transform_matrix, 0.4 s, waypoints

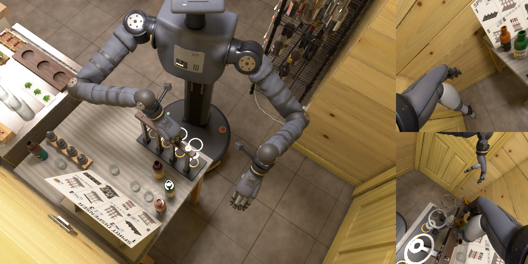R 403 27 290, 1 0 -100, 34 94 1, 23, tips 15 21 124, 15 74 126, 6 43 74, -10 41 65, -22 39 59. L 520 340 242, 0 0 -100, -97 26 0, 96, tips 15 12 123, 21 -106 124, 4 -106 125, -13 -107 122, -28 -104 102. Base. Camera 885 224 1463, -41 -8 -91, -29 96 4
right matrix: -0.940 0.342 0.012 0.403 0.342 0.940 0.005 0.027 -0.010 0.009 -1.000 0.290; gripper: 0.023; thumb: 0.015 0.021 0.124; index: 0.015 0.074 0.126; middle: 0.006 0.043 0.074; ring: -0.010 0.041 0.065; little: -0.022 0.039 0.059
left matrix: -0.260 -0.966 0.001 0.520 -0.966 0.260 0.001 0.340 -0.001 0.000 -1.000 0.242; gripper: 0.096; thumb: 0.015 0.012 0.123; index: 0.021 -0.106 0.124; middle: 0.004 -0.106 0.125; ring: -0.013 -0.107 0.122; little: -0.028 -0.104 0.102
base: 0.000 0.000 0.000

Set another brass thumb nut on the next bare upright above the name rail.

right matrix: -0.940 0.342 0.012 0.404 0.342 0.940 0.005 0.025 -0.010 0.009 -1.000 0.303; gripper: 0.022; thumb: 0.016 0.021 0.124; index: 0.015 0.073 0.126; ring: -0.010 0.040 0.065; little: -0.022 0.039 0.060
base: 0.000 0.000 -0.001
